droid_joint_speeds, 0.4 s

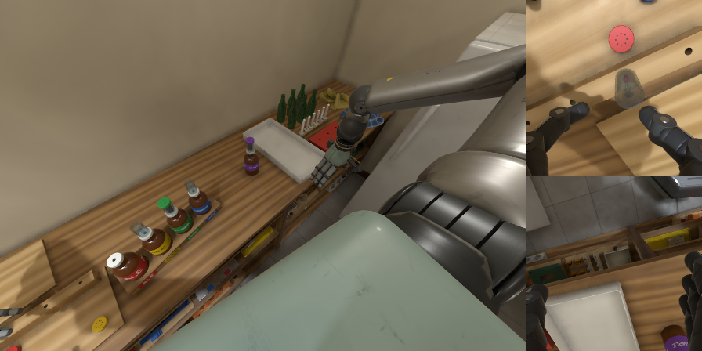R joints -13 110 -14 117 -57 5 29, 360 -502 1098, 0 -1 -100, 0 100 -1, 126, tips 0 -75 145, 23 74 147, 0 74 147, -23 74 147. L joints 88 62 -122 51 -62 20 -24, 498 648 1011, 0 -1 -100, 33 94 -1, 48, tips 0 34 145, 23 -102 129, 0 -32 146, -23 -102 129. Torso joints 941. Base. Camera 118 -38 1660, 52 -32 -79, -52 -85 0

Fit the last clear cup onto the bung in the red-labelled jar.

[0.01, 0.00, -0.01, 0.01, 0.00, 0.00, 0.00, 0.00, 0.000, 0.000, 0.000, 0.000, 0.000, 0.000, 0.000, 0.000, 0.000, 0.000, 0.000, 0.000, -0.12, -0.09, -0.04, -0.26, 0.07, 0.16, -0.09, 0.61, 0.000, 0.000, 0.000, 0.000, 0.000, 0.000, 0.000, 0.000, 0.000, 0.000, 0.000, 0.000, -0.001, 0.000, 0.000, 0.000]
